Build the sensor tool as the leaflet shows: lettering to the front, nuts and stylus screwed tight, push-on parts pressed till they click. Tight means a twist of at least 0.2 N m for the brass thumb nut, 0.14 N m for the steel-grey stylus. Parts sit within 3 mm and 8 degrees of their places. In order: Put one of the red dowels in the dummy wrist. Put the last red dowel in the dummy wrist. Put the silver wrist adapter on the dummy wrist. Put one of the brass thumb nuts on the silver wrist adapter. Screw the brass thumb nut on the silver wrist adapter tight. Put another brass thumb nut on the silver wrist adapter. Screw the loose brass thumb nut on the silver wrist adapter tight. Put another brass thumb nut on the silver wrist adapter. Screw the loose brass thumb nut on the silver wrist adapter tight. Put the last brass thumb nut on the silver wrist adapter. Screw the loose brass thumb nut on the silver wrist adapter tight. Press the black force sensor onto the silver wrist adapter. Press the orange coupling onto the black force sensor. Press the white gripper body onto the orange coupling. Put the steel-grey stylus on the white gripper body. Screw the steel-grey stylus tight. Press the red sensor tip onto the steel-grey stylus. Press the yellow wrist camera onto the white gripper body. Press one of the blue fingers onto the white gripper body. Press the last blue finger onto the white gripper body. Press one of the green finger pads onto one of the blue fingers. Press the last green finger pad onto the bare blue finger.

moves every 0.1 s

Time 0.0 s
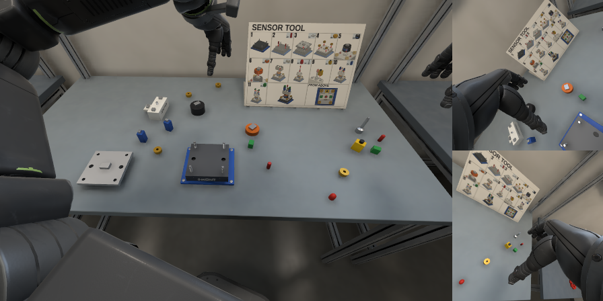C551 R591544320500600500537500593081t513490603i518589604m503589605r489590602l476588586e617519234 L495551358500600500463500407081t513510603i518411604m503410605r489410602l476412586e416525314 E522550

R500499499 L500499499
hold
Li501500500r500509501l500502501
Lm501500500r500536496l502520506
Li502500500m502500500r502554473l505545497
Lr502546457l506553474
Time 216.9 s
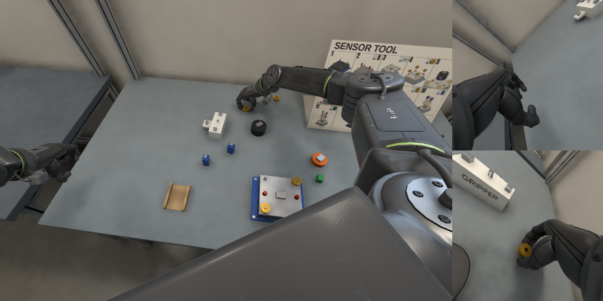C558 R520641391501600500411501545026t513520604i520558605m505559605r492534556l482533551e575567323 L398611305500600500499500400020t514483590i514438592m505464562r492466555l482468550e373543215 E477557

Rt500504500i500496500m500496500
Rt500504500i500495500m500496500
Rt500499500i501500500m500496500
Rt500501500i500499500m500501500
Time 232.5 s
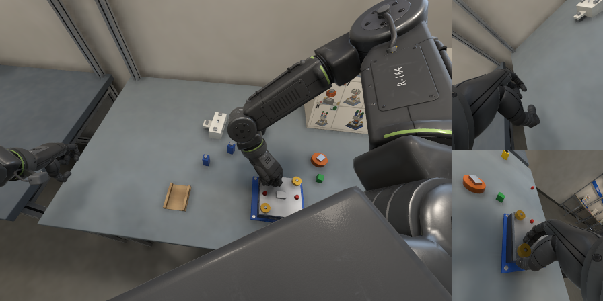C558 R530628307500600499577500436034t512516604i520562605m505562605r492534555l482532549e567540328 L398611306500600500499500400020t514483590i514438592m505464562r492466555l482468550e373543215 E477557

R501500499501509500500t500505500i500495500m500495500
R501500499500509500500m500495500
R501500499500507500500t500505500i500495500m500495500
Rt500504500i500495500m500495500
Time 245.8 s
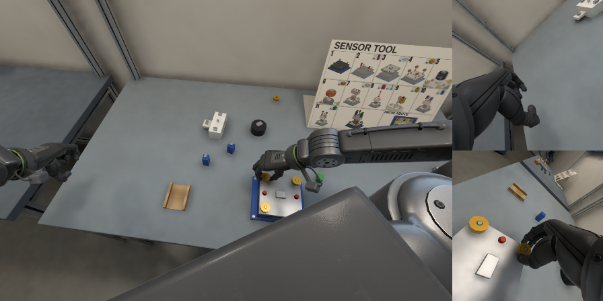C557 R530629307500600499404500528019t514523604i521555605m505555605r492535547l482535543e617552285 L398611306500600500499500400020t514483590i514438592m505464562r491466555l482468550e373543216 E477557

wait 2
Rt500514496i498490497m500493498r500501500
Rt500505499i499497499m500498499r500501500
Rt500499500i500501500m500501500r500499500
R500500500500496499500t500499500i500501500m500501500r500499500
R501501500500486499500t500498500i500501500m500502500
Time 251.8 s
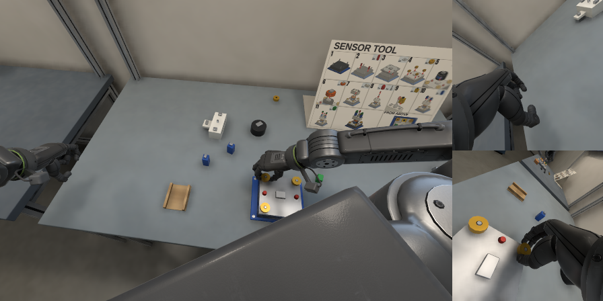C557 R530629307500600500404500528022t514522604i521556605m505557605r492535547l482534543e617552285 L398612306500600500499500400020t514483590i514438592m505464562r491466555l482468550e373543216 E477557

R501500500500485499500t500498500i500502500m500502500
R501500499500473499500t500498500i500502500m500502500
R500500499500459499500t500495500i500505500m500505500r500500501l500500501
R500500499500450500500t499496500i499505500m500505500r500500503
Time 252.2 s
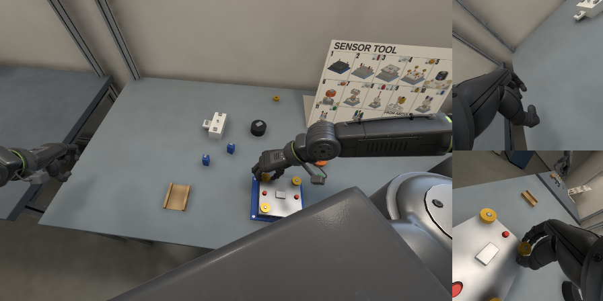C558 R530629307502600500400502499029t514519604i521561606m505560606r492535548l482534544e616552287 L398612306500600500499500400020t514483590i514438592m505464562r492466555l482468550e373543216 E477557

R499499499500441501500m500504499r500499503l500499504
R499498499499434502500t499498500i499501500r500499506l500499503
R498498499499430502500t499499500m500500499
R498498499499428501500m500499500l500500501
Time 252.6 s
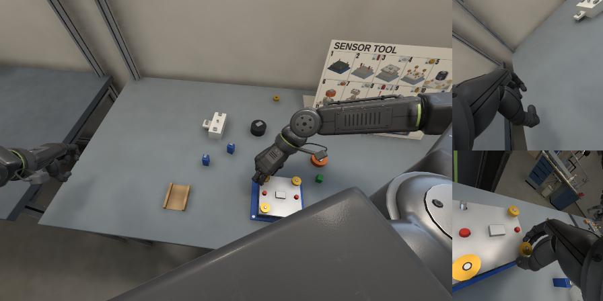C558 R530629307501600501418501443034t513517604i520563606m505563605r492533553l482533547e609553299 L398611306500600500499500400020t514483590i514438592m505464562r492466555l482468550e373543216 E477557

R498498499499428500500l500500501e455502551
R499498499499428500500r500500501
R500499499499428499500l500500501e447494547
R500499499500428499500l501500501e439483546
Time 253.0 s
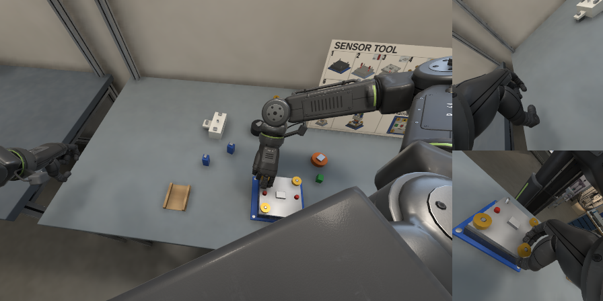C558 R530629307499600500490500400033t513517604i520563606m505562605r492533555l482533548e596553313 L398611306500600500499500400020t514483590i514438592m505464562r491466555l482468550e373543215 E477557

R500499499500428499500l501500501e433472543 Le500498501
R501499500501429499500l500500501e427461538
R502499501501437498500l500500501e433462529
R503499501501449498500l500500501e444469519
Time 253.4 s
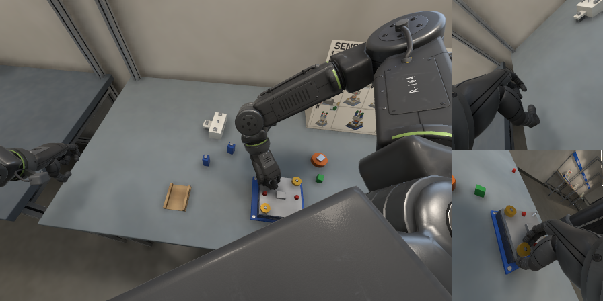C558 R529629307499600500559500420033t513517604i520563606m505562605r492533555l482533549e575544325 L398612305500600500499500400020t514483590i514438592m505464562r491466555l482468550e373543215 E477557

R503499501501466498500
hold
hold
hold
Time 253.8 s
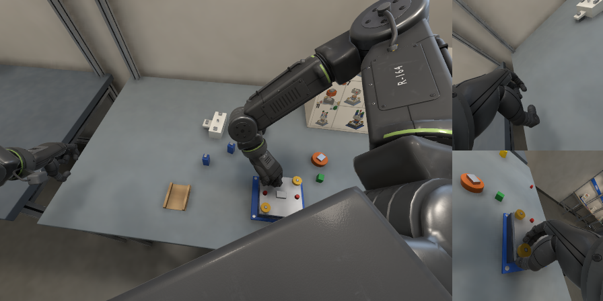C558 R530628307500600500576500435033t513517604i520563606m505562605r492533555l482533550e567539328 L398611306500600500499500400020t514483590i514438592m505464562r492466555l482468550e373543215 E477557

hold
R501500500500500500500
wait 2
R500499499500501500500t500503500i500496500m500498501
R500500499500503500500t500505500i500494500m500496501
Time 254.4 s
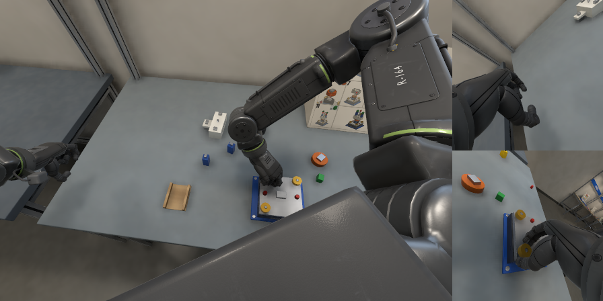C558 R530628307500600500576500434031t513518604i520561606m505561605r492533555l482533550e566539328 L398611306500600500499500400020t514483590i514438592m505464562r492466555l482468550e373543215 E477557

Ri500494500m500495500
R501500499t500504500i500494500m500494500
R501499499500502500500t500504500i500494500m500494500e500498500
R501499499500504500500t500504500i500494500m500499500e501498500
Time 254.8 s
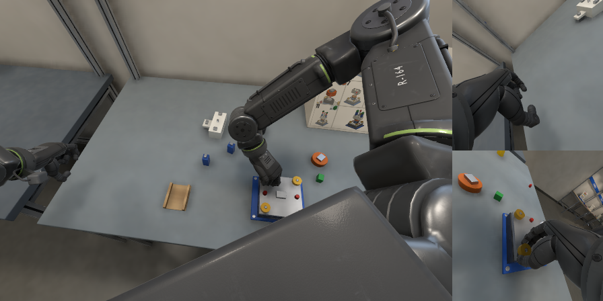C558 R530628307500600500574499432022t513521605i520555606m505556606r492533555l482533550e567539328 L398611306500600500499500400020t514483590i514438592m505464562r491466555l482468550e373543215 E477557

R501500499500518500500t500505499i499497499m500498499e511501497
R500500499500533500500t501513497i499494498m500494497r500501498l500500499
R501500499500550501500t502520493i498491496m500490495r500500497l501500498e538506487
R500500499501560501500t502514495i499493497m500493497e552513480
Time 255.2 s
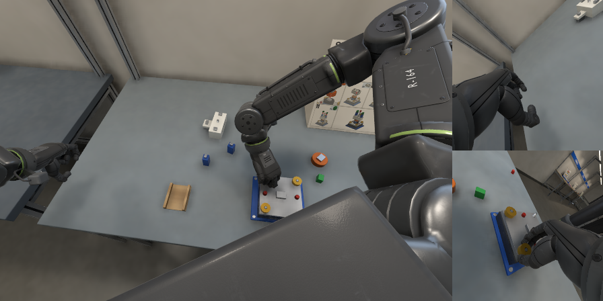C558 R530629307500600500552499415020t513523604i520554606m505556605r492534554l482533549e573540326 L398611305500600500499500400020t514483590i514438592m505464562r491466555l482468550e373543215 E477557

R500500499500566501500t502513496r500500498l501500498e563525471
R500499499500568500500t502514496i498492498r500500498l500500498e567532462 Le500501502
R501499499500569500500t501515496r500500498e566530455
R501499500500569500500t501517495i498491498m499493498r500500498l500500498
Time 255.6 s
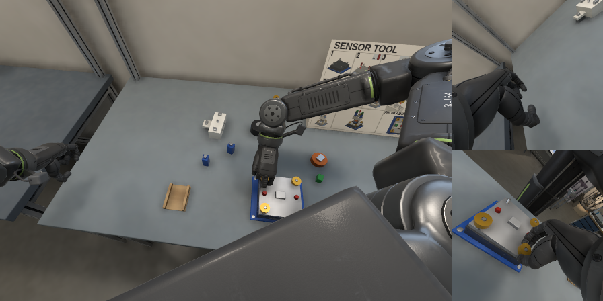C558 R529629307500600500474500404020t513523604i520555605m506556605r492533551l482533546e592548316 L398611305500600500499500400020t514483590i514438592m505464562r492466555l482468550e373543215 E477557

R501499500500569500500m499492497r500500498
R501499500500569500500t502519494i499490497r500500498l500501498
R501499500500569501500m500491497r500501498
R501499499500568501500i498489496l500501498
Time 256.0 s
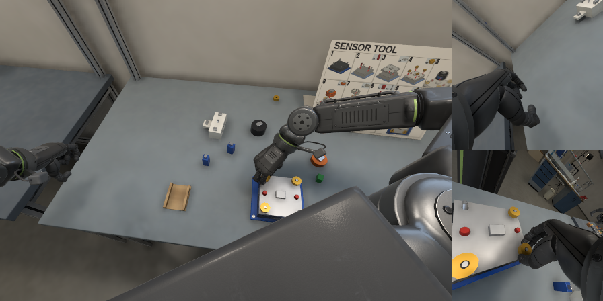C557 R530629307501600500415501448019t513524604i521555606m505556605r492534549l482534544e608552301 L398611306500600500499500400020t514483590i514438592m505464562r491466555l482468550e373543215 E477557

R501499500501565501500
R500500499501560501500r500501499l500501499
R500499499501552501500
R500499499500543502500
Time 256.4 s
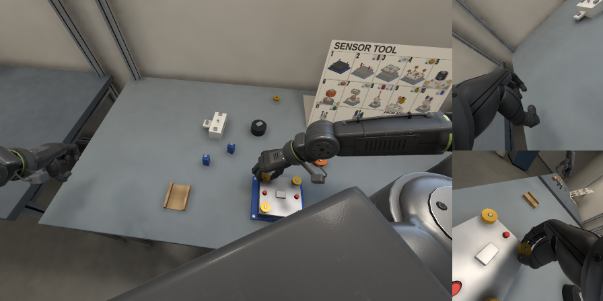C557 R530629308501600500400501509019t514524604i521555605m505556605r492535548l482535543e616552288 L398611306500600500499500400020t514483590i514438592m505464562r492466555l482468550e373543216 E477557

R500499500500529502500
Ri498488496r499501499
hold
hold
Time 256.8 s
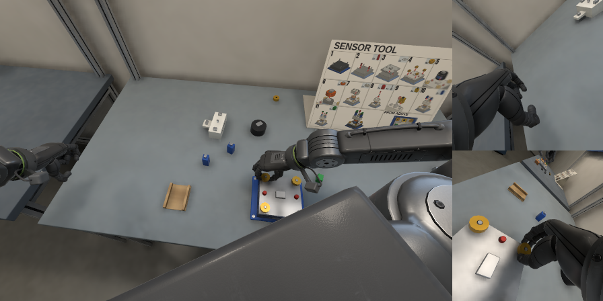C557 R530629307500600499404500528019t514524604i521555605m505556605r491536547l482535543e617552285 L398611306500600500499500400020t514483590i514438592m505464562r491466555l482468550e373543216 E477557

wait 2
Rt500514496i498491498m500493498
Rt500505499i499497499m500498499
Rt500499500i500501500m500501500
R501500500500496499500t500499500i500501500m500501500
R501500499500486499500t500498500i500502500m500502500
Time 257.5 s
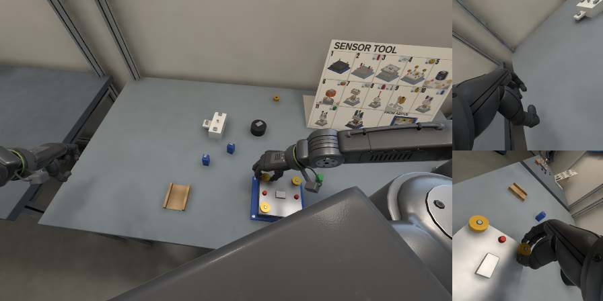C557 R530629307500600500404500526023t514522604i521557606m505557605r491536547l482535543e617552285 L398611306500600500499500400020t514483590i514438592m505464562r491466555l482468550e373543216 E477557

R501500499500473499500t500498500i500502500m500502500
R501500499500460500500t500495500i500505500m500505500r500499501l500500501
R500500499500450501500t499496500i499505500m500505500l500500502
R499499499500441501500i499505499m500505499r500499505l500499503
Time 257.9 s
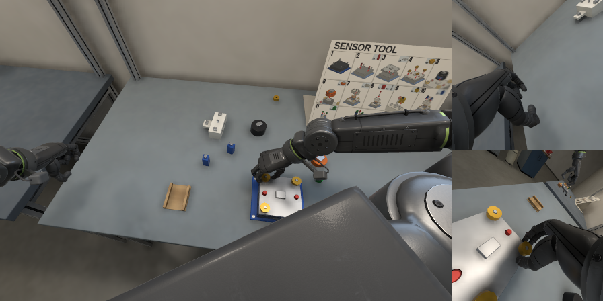C558 R530630307501600500401501485032t514518604i521562606m505562605r491535548l481535544e615552289 L398611306500600500499500400020t514483590i514438592m505464562r491466555l482468550e373543216 E477557

R498498499500434501500t499498500i499501500m500501500l500499503
R498498499499430501500
R498498499499428501500r501498503l501498503
R499498499499428501500r500499503
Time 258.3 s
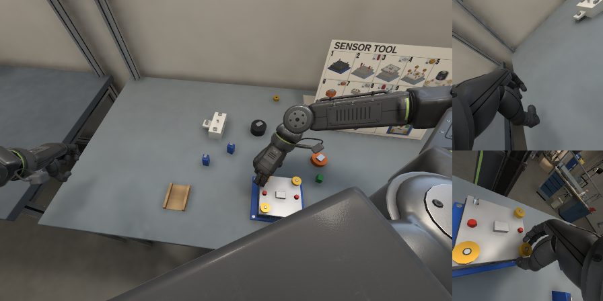C558 R530629307500600501437501422034t513517604i520563606m505563605r492534553l482533548e606553303 L398611306500600500499500400020t514483590i514438592m505464562r491466555l482468550e373543215 E477557

R500498499499428500500l501499502e452503547
R500499499499428500500l500500501e447497546
R500499499500428499500r500500501l500500501e438483547
R500500500500428499500r500500501l500500501e431469545 Le500501500
